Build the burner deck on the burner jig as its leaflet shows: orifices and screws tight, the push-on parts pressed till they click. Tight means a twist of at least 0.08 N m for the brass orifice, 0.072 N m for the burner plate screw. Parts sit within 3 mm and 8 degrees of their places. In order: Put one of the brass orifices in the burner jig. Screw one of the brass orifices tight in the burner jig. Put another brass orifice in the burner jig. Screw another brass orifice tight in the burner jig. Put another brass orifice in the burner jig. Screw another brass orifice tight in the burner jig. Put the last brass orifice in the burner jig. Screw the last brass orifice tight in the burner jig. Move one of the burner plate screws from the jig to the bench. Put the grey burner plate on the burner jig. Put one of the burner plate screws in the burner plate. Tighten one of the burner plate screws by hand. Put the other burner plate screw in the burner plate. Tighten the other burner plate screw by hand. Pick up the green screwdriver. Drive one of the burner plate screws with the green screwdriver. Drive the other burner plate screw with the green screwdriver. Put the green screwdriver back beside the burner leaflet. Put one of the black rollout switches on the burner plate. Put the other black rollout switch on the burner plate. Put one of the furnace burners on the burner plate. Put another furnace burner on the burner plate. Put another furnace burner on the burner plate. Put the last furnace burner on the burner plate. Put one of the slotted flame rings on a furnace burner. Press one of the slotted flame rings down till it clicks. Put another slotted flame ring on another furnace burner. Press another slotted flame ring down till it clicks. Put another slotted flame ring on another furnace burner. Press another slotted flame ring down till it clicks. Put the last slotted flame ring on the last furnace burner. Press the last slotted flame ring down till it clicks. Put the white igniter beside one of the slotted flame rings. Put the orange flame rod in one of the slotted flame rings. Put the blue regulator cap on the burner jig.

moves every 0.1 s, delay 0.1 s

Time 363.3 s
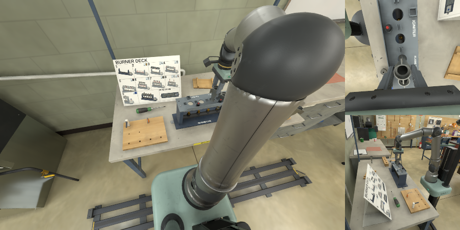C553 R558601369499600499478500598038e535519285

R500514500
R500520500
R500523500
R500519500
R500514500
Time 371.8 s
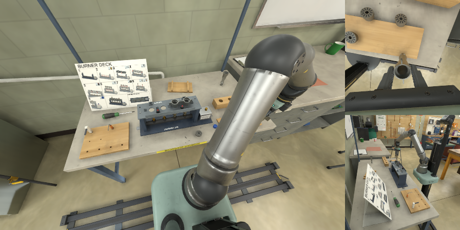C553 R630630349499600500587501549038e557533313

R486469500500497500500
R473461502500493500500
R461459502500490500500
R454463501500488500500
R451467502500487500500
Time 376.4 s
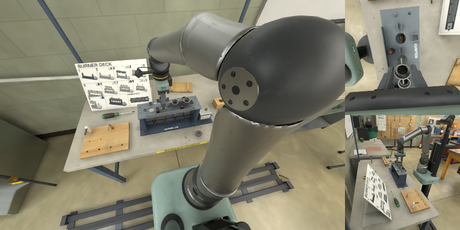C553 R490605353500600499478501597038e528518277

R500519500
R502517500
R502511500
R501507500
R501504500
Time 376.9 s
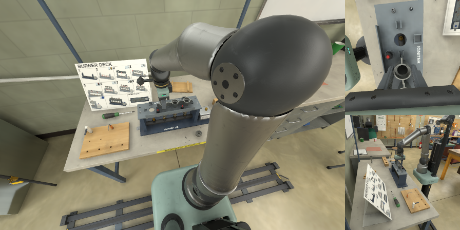C553 R490614353499600499478501597038e527518280

R500502500500500500500
hold
hold
R500501500
hold
R500501500
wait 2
R500502500500500500510
hold
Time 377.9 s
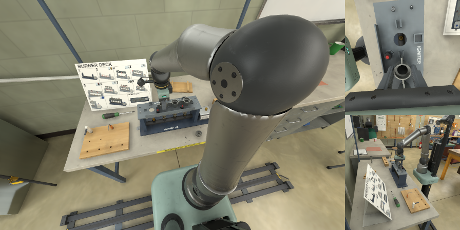C553 R490615353499600499477501597039e526518280

hold
hold
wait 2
R500494500
R500487500
R500479500
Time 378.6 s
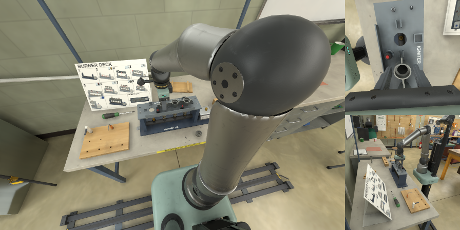C553 R490614353499600499477501597048e526518280

R500473500
R500477500
R500485500
R500493500
R500498500
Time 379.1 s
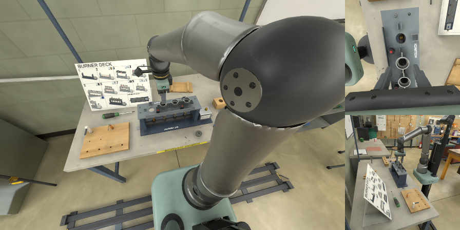C553 R490603353499600499477501597048e528518276

hold
R500500500
hold
B500495500
B500485500
B501473500
B501463500
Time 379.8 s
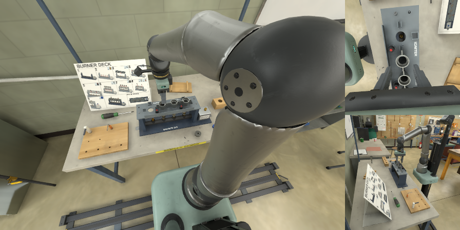C553 R490602353500600499477501597048e529518276

B500454500
B500447500
B500442500
B500438500
B501435500
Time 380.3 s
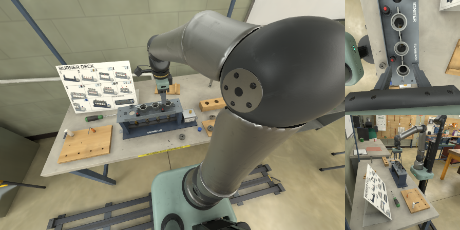C553 R490603353500600499477501597048e529518276

B501435500
B500438500
B500442500
B501447500
B501454500
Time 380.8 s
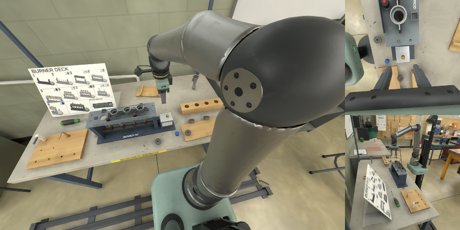C553 R490603353499600499477501597048e528518276

B500462500
B500472500
B500483500
hold
hold
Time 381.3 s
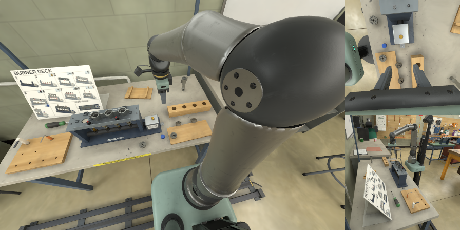C553 R490603353499600499477501597048e528518276

hold
hold
hold
hold
R501492502
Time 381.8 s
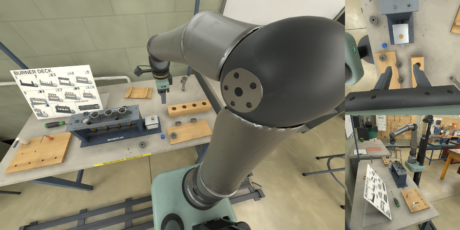C553 R490603353499600499477501597048e528518276

R503483507500499500500
R510479522500497500500
R516479539500495500503
R520486549500494500500
R522495553500493500500
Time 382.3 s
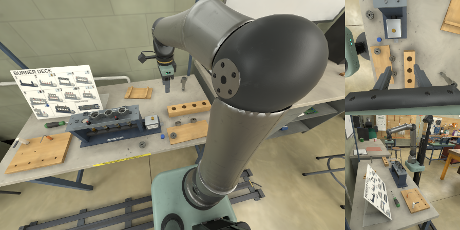C553 R495593366499600499472501596051e527519281

R523503555500493500500
R523507555501493500500
R523511554501493500500
R523514555501493500500
R523518554501493500500
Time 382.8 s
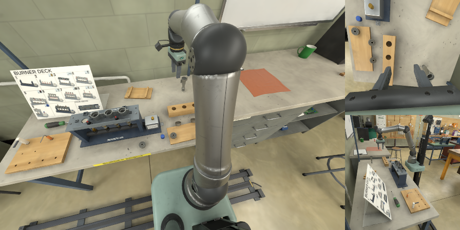C553 R508596396499600499459501591051e522526305

R522520552501493500500
R521524551501493500500
R520529549501494500500
R517534543501495500500
R514536535501495500500
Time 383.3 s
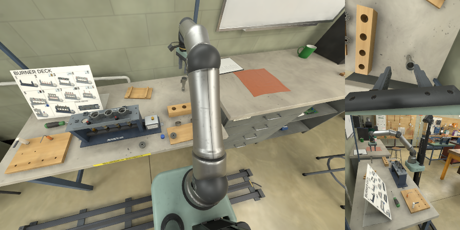C553 R519609424500600499448500585051e524545332

R508531521
R503522509501499500500
R500511503
hold
hold
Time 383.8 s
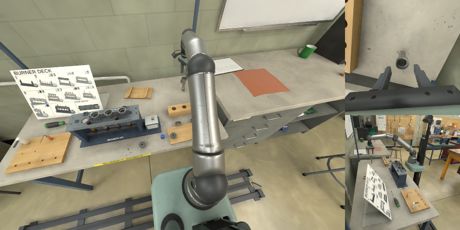C553 R522621433500600500444500583051e526556342

hold
R499505500
R500512500500499500500
R500519500
R500523500500499500500
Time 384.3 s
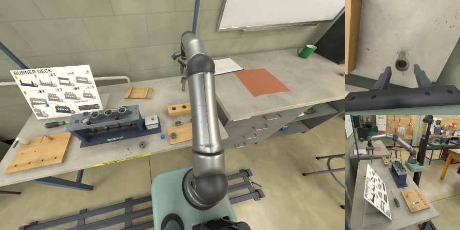C553 R522625433500600500444500583051e526557343

R500519500
R500512500
R500506499
hold
hold
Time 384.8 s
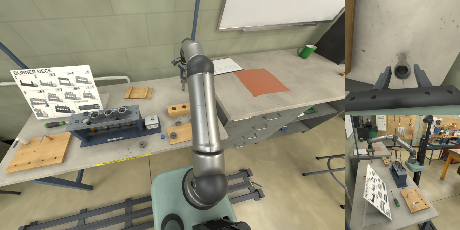C553 R522632432500600500443500582051e525558343

R500499500500500500460
R500499500500500500460
R500500500500500500460
R500500500500500500490
R500500500500500500490
R500500500500500500490
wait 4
R500490500
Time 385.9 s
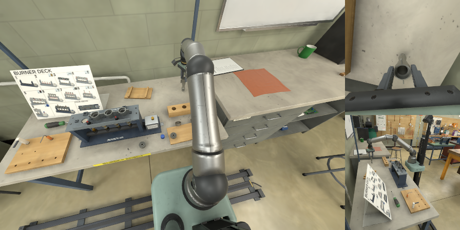C553 R522632432500600500443500582038e525558343

R497479498
R487468490500501500500
R475461481500502500500
R465460473500503499500
R460464469500504500500
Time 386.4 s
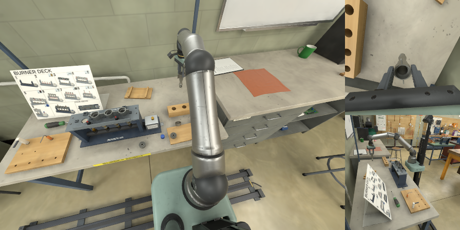C553 R515617426500600500445500583038e523551338

R457468467499504500500
R457470466499504500500
R456473466500503500500
R455474466500503500500
R454475466499504500500
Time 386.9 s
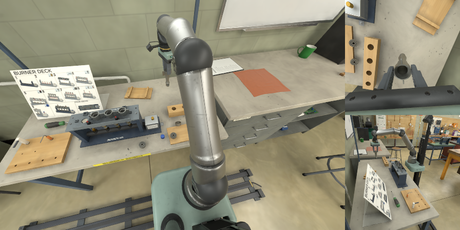C553 R490600408500600500451500587038e514538322

R454477465499504500500
R454478464500504500500
R453478464500504501500
R453480465500504501500
R453481464500504500500
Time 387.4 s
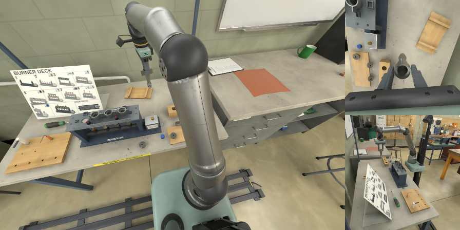C553 R465588387500600500458500591038e508531308

R452482463500504500500
R453483464499503500500
R453485464499503500500
R451487463500504500500
R451488462500504500500
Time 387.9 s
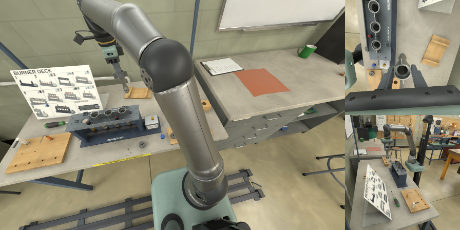C553 R438578367500600500465500594038e500531301

R451490463500504501500
R451493463500504501500
R451495462500504500500
R451501463500504500500
R452507463500504500500
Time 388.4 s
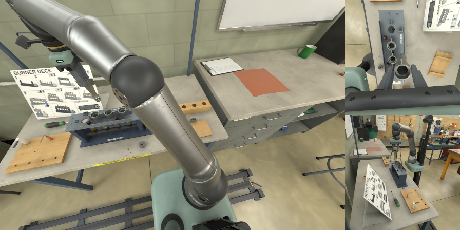C553 R411574346500600500472500596038e486536297

R456518466500504501500
R463528472500503501500
R479527484499502500500
R492521493
R498512499
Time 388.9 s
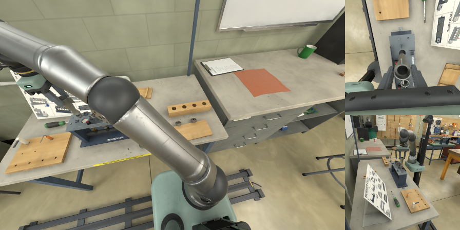C553 R393586331500600500478500598038e473544293

hold
hold
R501499500
R501500500
R501504500
R502510501501499500500
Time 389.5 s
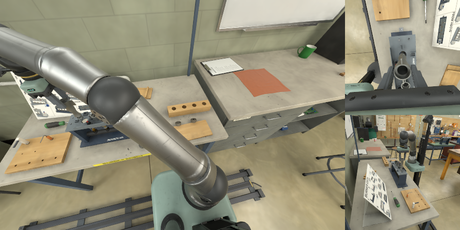C553 R392588331500600499478500598038e473544293

R502516501
R501520500
R500520500
R500517500
R500512500
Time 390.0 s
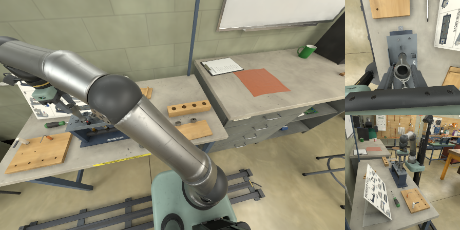C553 R393597331500600500477500597038e475542292

R500508500
R500504500
hold
hold
R500507500
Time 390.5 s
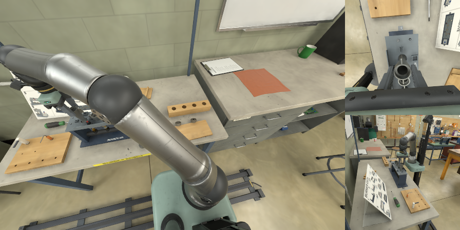C553 R393601331500600500477500597038e475542292

R500515500
R500520500
R500522500
R500519500
R501513500
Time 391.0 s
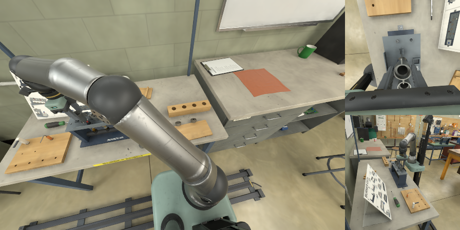C553 R393609331500600500477500597038e474543292

R501509500
R501508500
hold
R500501500
hold
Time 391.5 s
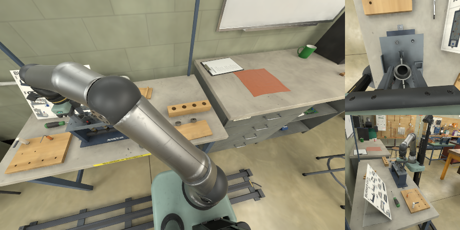C553 R393615331499600500477500597038e474543292

hold
R501501500500500500510
hold
R500500500
hold
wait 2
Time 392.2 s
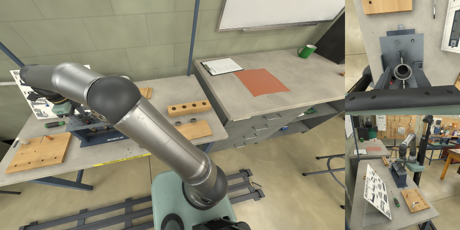C553 R393615331499600500477500597048e474543292

R500491500
R501481500
R508469498500498500500
R517462496500496500500
R532464491500493500500
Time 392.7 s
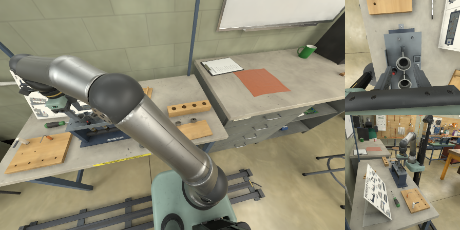C553 R396605331499600500475500597048e476541291

R546472488500490500500
R554482486500488500500
R557493485500487499500
R557504485500487499500
R555513486500488499500
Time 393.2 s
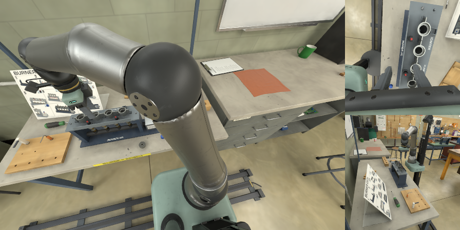C553 R423594324499600500455499589048e500525283

R553522487499489499500
R548530487499489499500
R543538488500490499500
R537544490500492499500
R529549493500494500500
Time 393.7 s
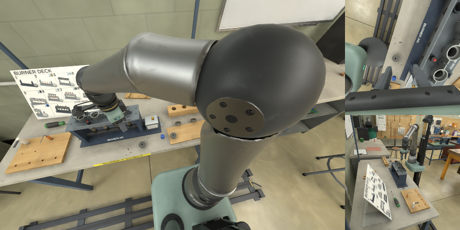C553 R449611317500600500438500578048e520518274

R522553495500495500500
R515554496500496500500
R509551497
R505539498
R502524500500500500500
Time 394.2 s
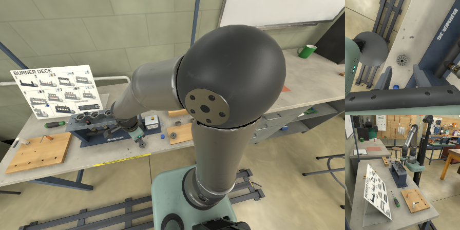C553 R459639314500600500432500574048e516519277

R500511500
hold
hold
hold
R500506500
R501513500
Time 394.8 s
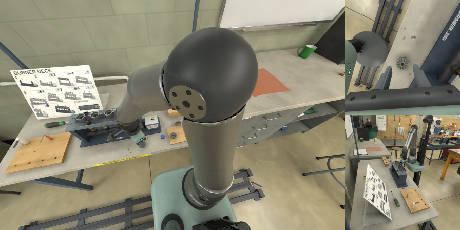C553 R459643314500600500432500574048e512520279

R501520501
R501522501500500499500
R500519501
R500512500
R500506500
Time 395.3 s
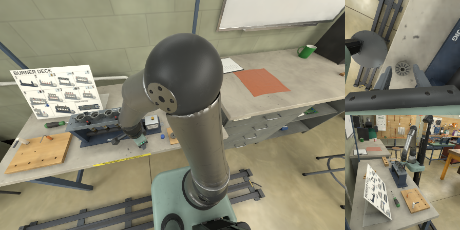C553 R459653315501600500432501574048e505523284

hold
hold
R500499500500500500460
R500500500500499500460
R500500500500500501460
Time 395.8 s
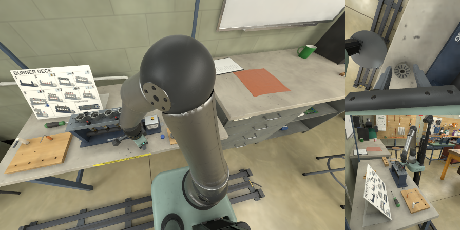C553 R459655315501600500432501574046e504524285

R500500500500500500490
R500500500500500500490
R500500500500500500490
hold
hold
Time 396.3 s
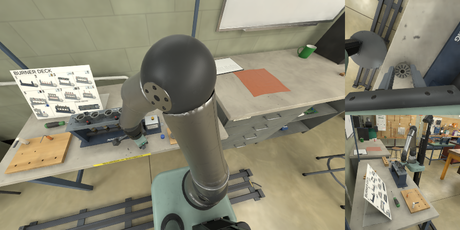C553 R459655315500600500432500573036e504524285

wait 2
R500492500
R500483500
R500470500
R499458501
R498450503500498500500
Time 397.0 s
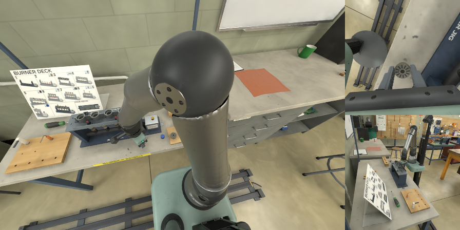C553 R459647315500600500432500573036e510521281

R495448507500496500500
R490448512499493500500
R486450517499490499500
R484452521500488499500
R481454524501486500500
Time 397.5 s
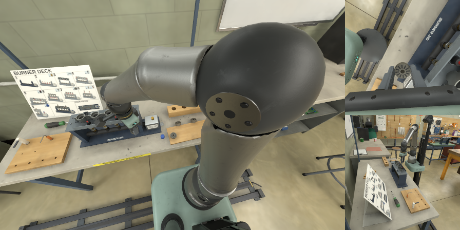C553 R455619320500600499425501566036e521518274

R478457528500484500500
R476463531500482500500
R475479532500482500500
R477497530500483500500
R484510520500489501500
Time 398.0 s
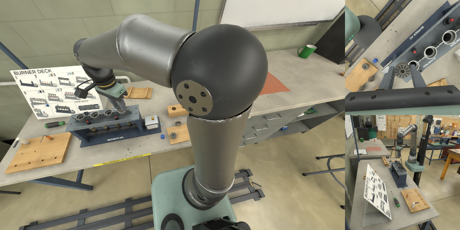C553 R443598335500600500408501539036e513521281

R494514508501496501500
R500510501
R500504500
R500500500500500500500
hold
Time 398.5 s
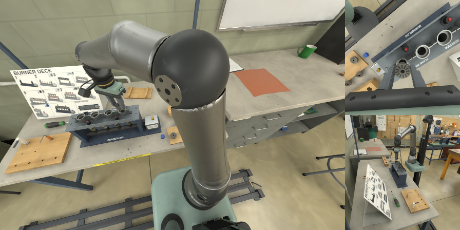C553 R439602341500600500405500530036e508523286

R500501500
R500507501
R500513501499500500500
R501514501
R501512500
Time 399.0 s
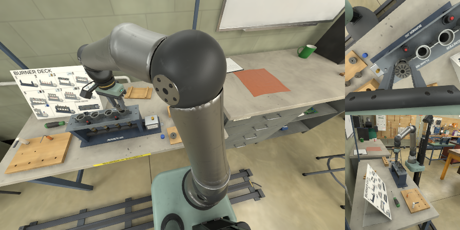C553 R439605341500600500405500530036e507523286

R500510500
R500508500
R500504500
R500501500
hold
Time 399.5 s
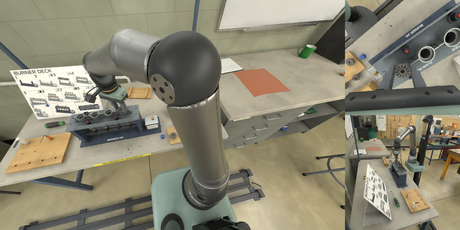C553 R439610341500600500405500530036e506524287

hold
R500501500500500500510
R500501500500500500507
hold
hold
hold
